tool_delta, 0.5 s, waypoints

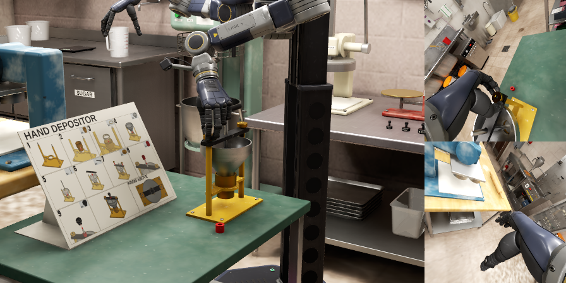R -312 223 2276, 0 100 0, -97 0 -25, 96, tips 15 -12 123, 21 106 124, 4 106 125, -13 107 122, -28 104 102. L -8 411 1597, 0 100 0, -32 0 95, 22, tips 16 -28 124, 23 -65 125, 6 -65 124, -10 -40 63, -21 -40 56. Base. Camera 1419, 0 26 97, 100 0 0

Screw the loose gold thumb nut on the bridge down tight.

R501499499500500500500t500500500 L499499500501500611485t501480493i499509497m500508497r500500495l500500497 B500500500
